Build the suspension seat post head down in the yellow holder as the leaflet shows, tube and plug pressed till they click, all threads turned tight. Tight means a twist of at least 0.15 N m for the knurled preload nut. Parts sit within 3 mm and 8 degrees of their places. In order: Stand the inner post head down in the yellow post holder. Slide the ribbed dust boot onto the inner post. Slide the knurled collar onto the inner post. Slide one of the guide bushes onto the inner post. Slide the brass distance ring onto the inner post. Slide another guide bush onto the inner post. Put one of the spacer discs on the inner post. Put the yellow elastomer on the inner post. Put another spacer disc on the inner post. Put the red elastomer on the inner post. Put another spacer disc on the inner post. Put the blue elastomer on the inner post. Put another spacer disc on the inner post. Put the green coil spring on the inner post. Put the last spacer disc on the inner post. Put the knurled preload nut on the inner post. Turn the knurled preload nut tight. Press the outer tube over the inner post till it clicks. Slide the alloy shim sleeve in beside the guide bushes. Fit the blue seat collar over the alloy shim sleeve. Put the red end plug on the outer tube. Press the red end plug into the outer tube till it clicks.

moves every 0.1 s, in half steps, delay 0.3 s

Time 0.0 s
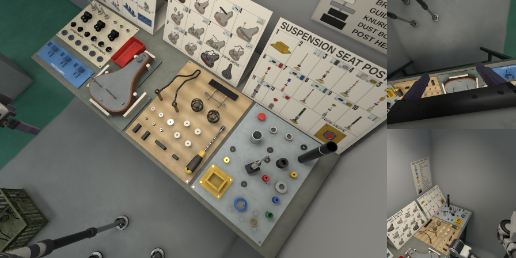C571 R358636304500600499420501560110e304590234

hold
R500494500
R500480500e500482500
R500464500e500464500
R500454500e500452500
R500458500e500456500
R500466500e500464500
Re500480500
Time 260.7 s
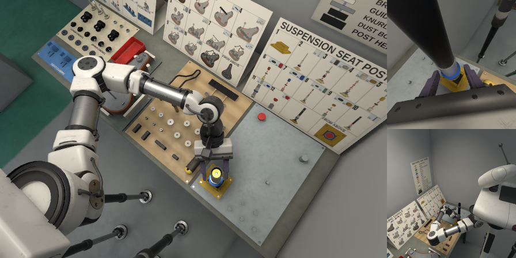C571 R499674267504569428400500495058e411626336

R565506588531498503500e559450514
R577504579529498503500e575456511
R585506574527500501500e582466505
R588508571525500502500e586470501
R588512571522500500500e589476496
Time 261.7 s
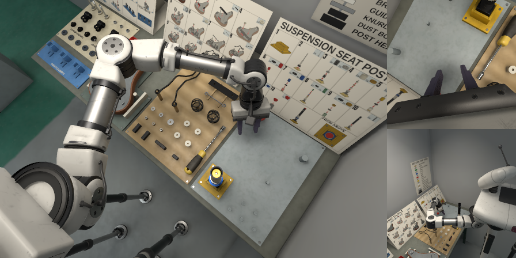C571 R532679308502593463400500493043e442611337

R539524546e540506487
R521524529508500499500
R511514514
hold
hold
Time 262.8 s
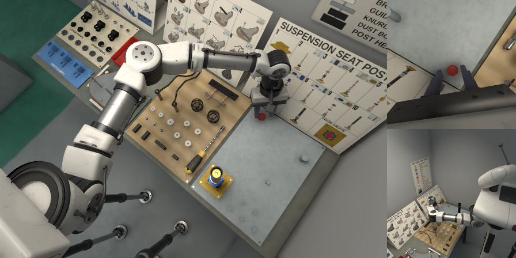C571 R545689322502596473400500494043e456615333

hold
hold
R500500500500500500460
R500500500500500500460
R500500500500500502460
hold
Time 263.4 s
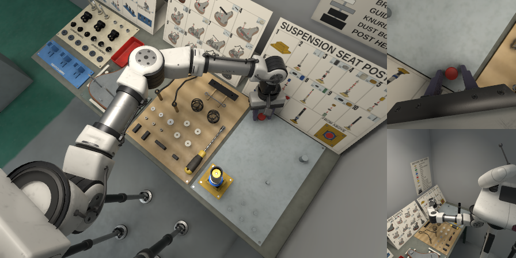C571 R545694322502596473400500494043e456617333

R500500500500500500500
R500500500500500500469
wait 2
R500488498
R497476496
R487458486500502500500e479472508
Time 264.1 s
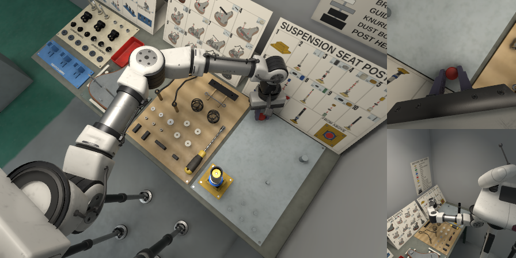C571 R545694322501596473400500494028e456617332

R475446472e470462514
R462432456500502500500e456454516
R454424447498502500500
R451414444
R449418442e455448508
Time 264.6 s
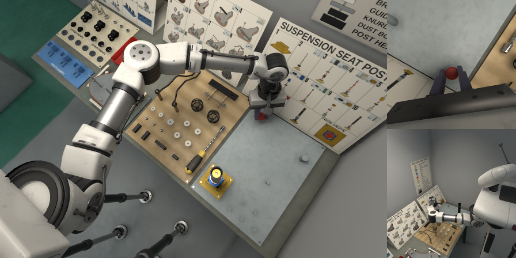C571 R541685318501596473400500495028e451610335

R449418442
R451418442498496500500
R449420440498490500500
R445422441498488500500e455448498
R445420443
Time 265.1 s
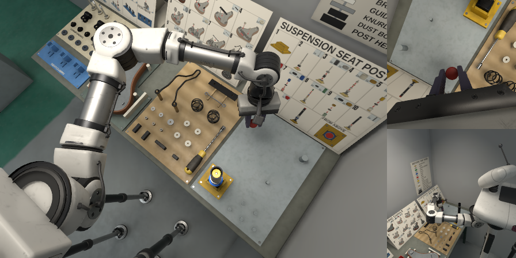C571 R529664304502596473400500495028e439597337

R445420443
R447420441500502502500
R447420441500504502500
R449420440498504500500e470458489
R447422441498506500500e473458487
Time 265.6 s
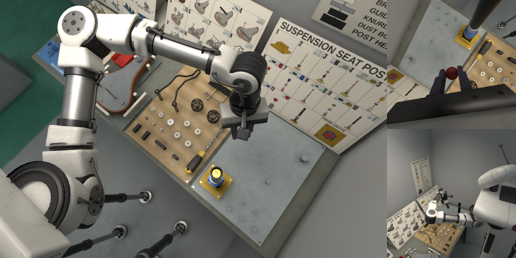C571 R515644289503596473401501489028e428585336

R453428443498506500500
R460438448498506502500e491488497
R471454461e507512505
R483470475498502500500e511514504
R494486487
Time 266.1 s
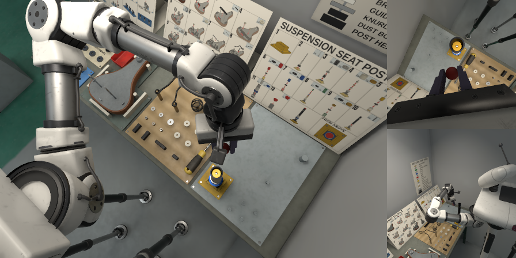C571 R502625275502596473400500493028e422576333

R497496494
hold
hold
R501500494
R501502486
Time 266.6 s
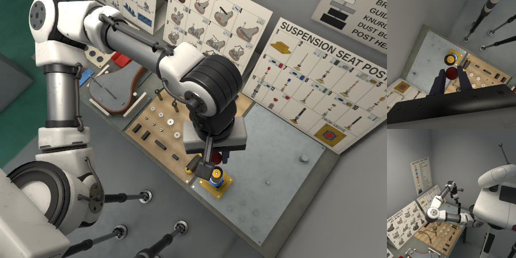C571 R499620270501596472400500495028e423578334

R501502473
R502502467
R503504471
R502506479
R500506490
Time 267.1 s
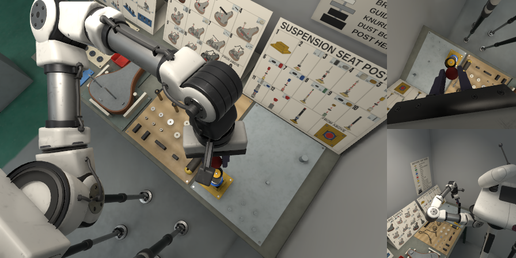C571 R499620266501596473400500495028e426576333

R499506496
R500508500
R500508500
R500512500
R500514500
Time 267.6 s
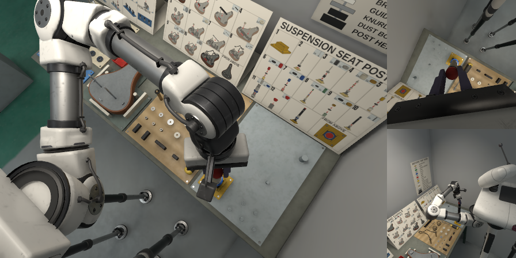C571 R499621263501596472400500495028e427576333

R500514502
hold
hold
hold
R500504500
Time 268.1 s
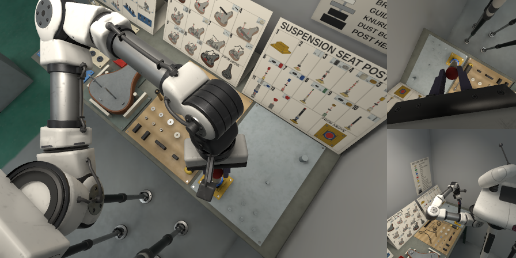C571 R499623263502596472400500495028e427577334

R500500500500500502510
hold
hold
hold
hold
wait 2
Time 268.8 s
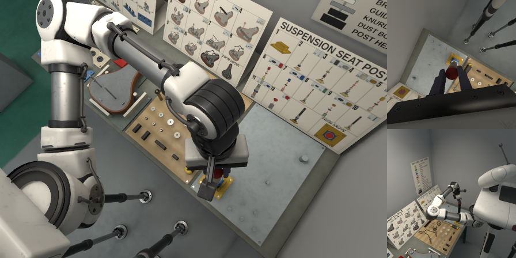C571 R499623263501596472400500495038e428577333

hold
R500494500506500499500e506496499
R500488500510500500462e513490496
R500482502516500501500e519476491
R499482504523500502500e528476489
R499488504527500501500e536478487
R501498504529500501500e536476485
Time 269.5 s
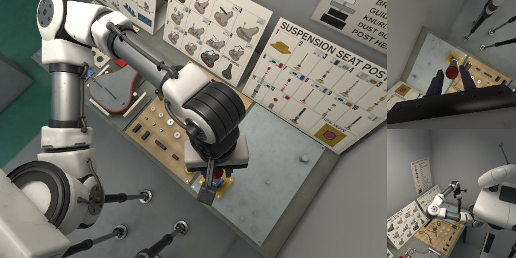C571 R499621263501598479400500495038e430575333

R500500502522500500500e530480486
R500500500516500501500e523490492
hold
R500502502
R500504502e505512505
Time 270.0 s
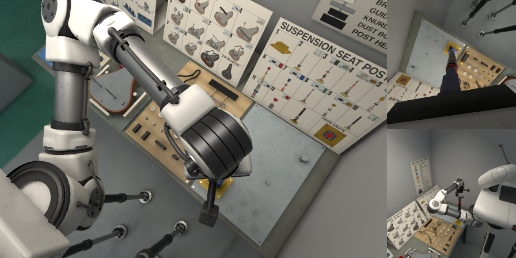C571 R499619264500600499400500495000e438570330

R498510500e510522508
R500512498e509518506
R500512500
R500512500
R500514500
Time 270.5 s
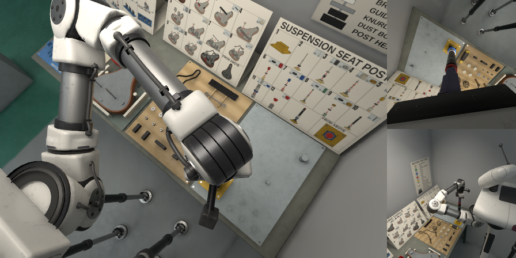C571 R499621264500600500400500495000e439573330

R502518500
R502522502
R500520502
R500522502
hold
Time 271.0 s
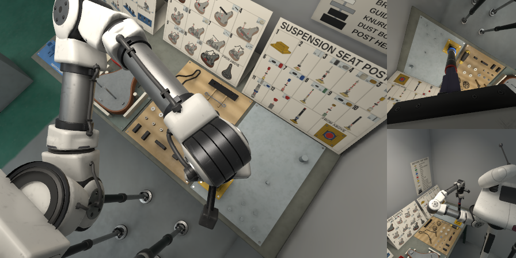C571 R499622264500600500400500495000e440573331

hold
R502508502
R500492500500500500540
R498464500500500500540
R489436498500500500540
R470438493500500500540
R449454489500500500540
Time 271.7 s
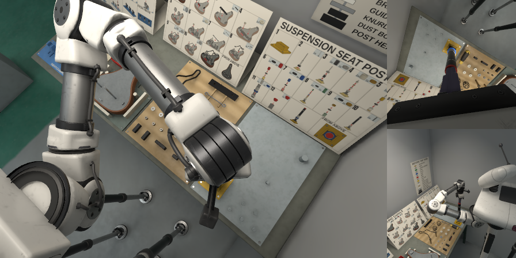C571 R499621264500600500400500495000e439573330

R428472487500500500540
R420480484500500500540
R432488486500500500540
R455492490500500502540
R479498496498500502540
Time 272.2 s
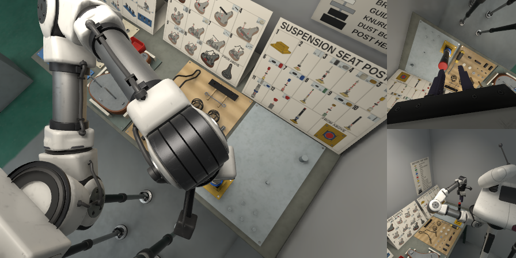C571 R488609262500600500400500495047e431569330

R494500499498500502528
R498500500
hold
hold
hold
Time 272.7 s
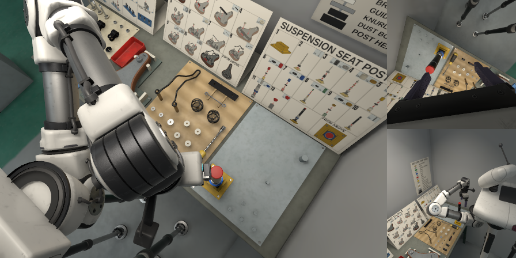C571 R480607260500600500400500495110e427569330

hold
hold
hold
hold
hold
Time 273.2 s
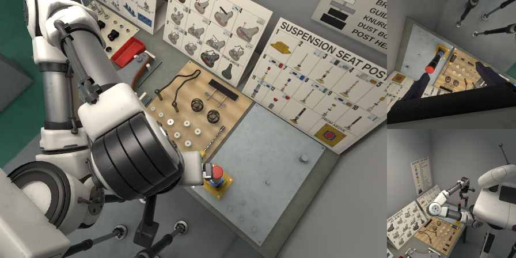C571 R480607260500600500400499495110e427569330

hold
hold
hold
hold
hold
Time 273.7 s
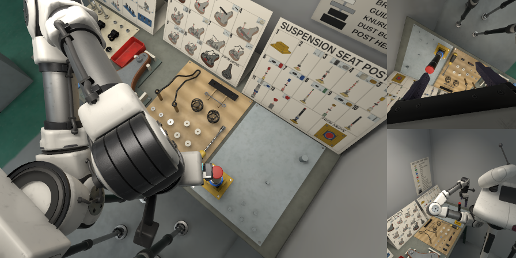C571 R480607260500600500400499495110e427569330

done
